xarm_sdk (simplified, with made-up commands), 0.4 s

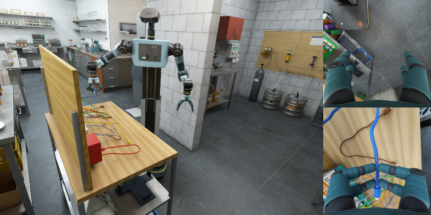R 320 -423 1057, 0 0 -100, -37 93 0, 1, tips 19 -8 109, 19 9 109, -19 9 108, -19 -9 108. L 271 339 953, 0 0 -100, 0 100 0, 112, tips 19 66 131, 19 -66 131, -19 -66 131, -19 66 131. Base. Camera 1671 204 1540, -92 -4 -39, -7 100 5
right.set_servo_cartesian([320.4, -422.9, 1056.8, 179.9, 0.2, -158.1])
right.set_gripper_position(9)
right.move_thumb(18.5, -8.3, 109.1)
right.move_index(18.6, 9.1, 108.8)
right.move_middle(-18.6, 9.1, 108.3)
right.move_ring(-18.6, -8.8, 108.3)
left.set_servo_cartesian([271.5, 338.8, 952.7, 179.8, -0.1, 180.0])
left.set_gripper_position(850)
left.move_thumb(18.6, 66.0, 131.1)
left.move_index(18.6, -66.1, 131.0)
left.move_middle(-18.6, -66.1, 131.1)
left.move_ring(-18.6, 66.0, 131.1)
base.move(0.0, 0.0, 0.0)

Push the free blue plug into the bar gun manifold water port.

right.set_servo_cartesian([357.5, -451.9, 1075.2, 180.2, 0.2, -197.4])
right.set_gripper_position(0)
right.move_thumb(18.6, 7.2, 94.0)
right.move_index(18.6, -12.7, 87.0)
right.move_middle(-18.6, -12.3, 86.9)
right.move_ring(-18.6, 11.4, 86.9)
left.set_servo_cartesian([271.2, 339.0, 952.6, 179.8, -0.1, 180.0])
left.move_thumb(18.6, 66.1, 131.0)
left.move_ring(-18.6, 66.1, 131.0)
